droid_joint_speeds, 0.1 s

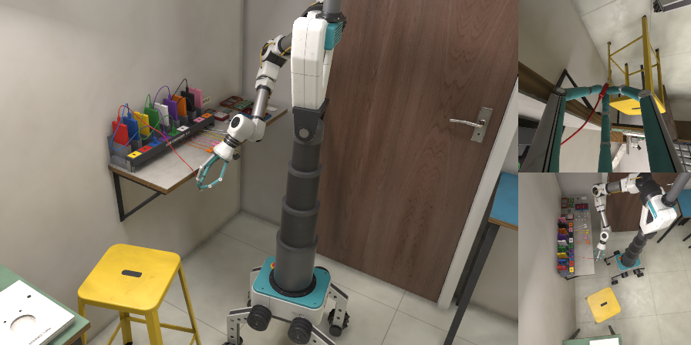R joints 53 38 -126 102 -19 -35 18, 414 1 764, 42 45 -79, -54 82 18, 3, tips 0 -11 199, 4 5 198, -4 5 198. Torso joints 521. Base. Camera -278 1327 1737, 27 -81 -52, -94 -34 4

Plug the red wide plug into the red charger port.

[0.18, 0.11, -0.09, 0.50, 0.16, -0.39, -0.15, 0.88, 0.000, 0.000, 0.000, 0.000, 0.000, 0.000, 0.000, 0.000, 0.000, 0.000, 0.000, 0.000, 0.00]
